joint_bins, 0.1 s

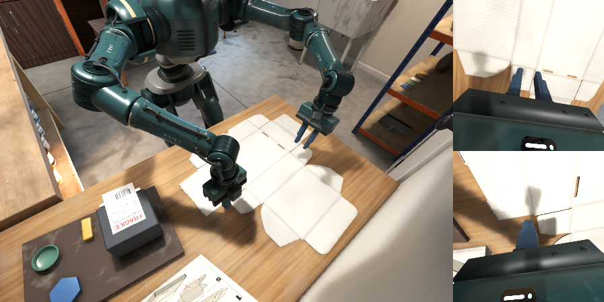R joints 99 39 -116 74 98 -67 34, 584 -279 29, 13 -1 -99, 1 100 -1, 0. L joints 94 10 -101 50 -69 75 -53, 603 39 78, 0 -25 -97, -100 1 0, 24. Torso joints 375. Base. Camera 763 -486 610, -43 45 -78, 67 74 5

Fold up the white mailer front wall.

126 128 128 127 127 130 128 0 128 128 128 128 128 128 128 56 128 128 128 128
